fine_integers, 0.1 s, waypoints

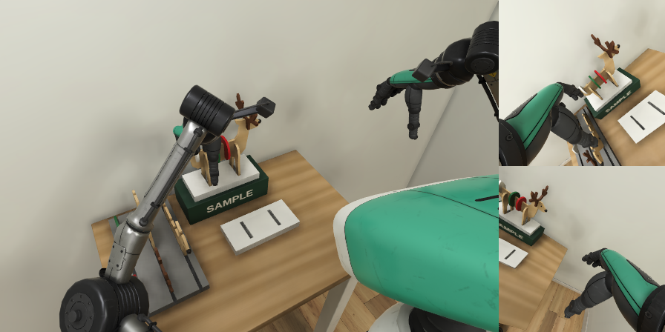R 453 -267 318, 0 0 -100, 100 0 0, 96, tips 15 -12 123, 21 106 124, 4 106 125, -13 107 122, -28 104 102. L 549 123 258, 0 0 -100, -100 9 0, 89, tips 15 6 124, 24 -97 126, 6 -99 125, -10 -40 66, -22 -39 60. Base. Camera 51 272 730, 65 -32 -68, -43 -90 2
45306,-26707,31830,-22215,-22209,-4,9600,1498,-1195,12309,2110,10564,12424,396,10621,12531,-1254,10667,12163,-2814,10435,10223,54908,12299,25793,-21197,23158,39,8921,1511,584,12417,2379,-9733,12558,605,-9941,12527,-997,-4029,6636,-2173,-3891,6020,0,0,0

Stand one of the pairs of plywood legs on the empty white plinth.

45309,-26653,31863,-22218,-22213,5,9600,1493,-1193,12310,2112,10562,12425,393,10619,12531,-1256,10666,12164,-2816,10434,10224,55189,13858,24751,-19315,24750,40,7382,1511,-515,12417,2379,-8833,12558,605,-9041,12527,-1013,-3981,6658,-2158,-3889,6012,-30,-11,1
